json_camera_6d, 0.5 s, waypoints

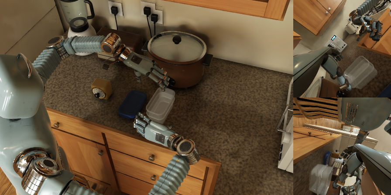R 34 110 1224, 25 -35 90, -97 -16 20, 108, tips 16 25 127, 25 153 128, 7 153 128, -12 154 122, -27 154 105. L 20 -63 1316, 23 57 79, -84 -29 46, 108, tips 16 -25 126, 25 -154 127, 7 -154 127, -12 -154 122, -27 -155 104. Camera 1145, -5 -65 -76
{"right": {"position": [0.034, 0.110, 1.224], "rotation": [-0.076, 0.921, 0.382, -0.965, -0.164, 0.203], "gripper": 0.108, "thumb": [0.016, 0.025, 0.127], "index": [0.025, 0.153, 0.128], "middle": [0.007, 0.153, 0.128], "ring": [-0.012, 0.154, 0.122], "little": [-0.027, 0.154, 0.105]}, "left": {"position": [0.020, -0.063, 1.316], "rotation": [-0.487, 0.772, -0.409, -0.842, -0.290, 0.455], "gripper": 0.108, "thumb": [0.016, -0.025, 0.126], "index": [0.025, -0.154, 0.127], "middle": [0.007, -0.154, 0.127], "ring": [-0.012, -0.154, 0.122], "little": [-0.027, -0.155, 0.104]}}

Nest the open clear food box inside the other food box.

{"right": {"position": [0.035, 0.111, 1.224], "rotation": [-0.076, 0.921, 0.382, -0.965, -0.165, 0.204], "gripper": 0.108, "thumb": [0.016, 0.025, 0.127], "index": [0.025, 0.153, 0.128], "middle": [0.007, 0.153, 0.127], "ring": [-0.012, 0.155, 0.123], "little": [-0.028, 0.155, 0.104]}, "left": {"position": [0.014, -0.070, 1.316], "rotation": [-0.488, 0.770, -0.411, -0.842, -0.291, 0.453], "gripper": 0.108, "thumb": [0.016, -0.025, 0.126], "index": [0.025, -0.154, 0.127], "middle": [0.007, -0.154, 0.127], "ring": [-0.012, -0.154, 0.122], "little": [-0.028, -0.154, 0.105]}}
